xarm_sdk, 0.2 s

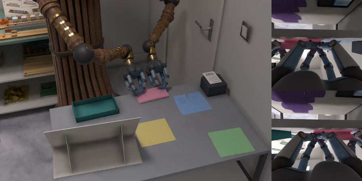R 541 118 31, 84 -17 -51, 50 62 60, 8, tips 0 -11 178, 10 1 177, -1 17 175, -11 3 177. L 570 263 32, 84 -18 -52, -22 76 -61, 4, tips 0 12 177, 11 2 176, -1 -11 177, -11 -1 177. Base. Camera 1887 -674 1296, -68 39 -62, 50 87 -1
right.set_servo_cartesian([540.8, 117.5, 31.3, 130.3, 37.5, 105.7])
right.set_gripper_position(33)
right.move_thumb(0.0, -10.6, 178.1)
right.move_index(9.7, 1.0, 176.6)
right.move_middle(-0.9, 16.6, 175.5)
right.move_ring(-10.8, 2.9, 177.2)
left.set_servo_cartesian([569.9, 263.1, 32.3, -130.4, 36.9, -129.0])
left.set_gripper_position(19)
left.move_thumb(0.0, 12.4, 176.8)
left.move_index(11.1, 1.7, 175.6)
left.move_middle(-0.6, -11.4, 176.7)
left.move_ring(-11.3, -1.2, 176.5)
base.move(0.0, 0.0, 0.0)

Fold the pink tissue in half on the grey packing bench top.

right.set_servo_cartesian([540.0, 117.4, 28.6, 129.6, 37.6, 105.3])
right.set_gripper_position(0)
right.move_thumb(0.0, -7.6, 177.1)
right.move_index(7.7, 0.0, 175.6)
right.move_middle(0.1, 17.6, 176.5)
right.move_ring(-7.8, -0.2, 176.2)
left.set_servo_cartesian([568.2, 263.0, 30.1, -129.2, 37.4, -128.4])
left.set_gripper_position(0)
left.move_thumb(0.0, 7.8, 174.2)
left.move_index(5.0, 0.1, 172.1)
left.move_middle(0.1, -4.0, 172.6)
left.move_ring(-3.1, 0.3, 171.9)
base.move(0.0, 0.1, 0.0)
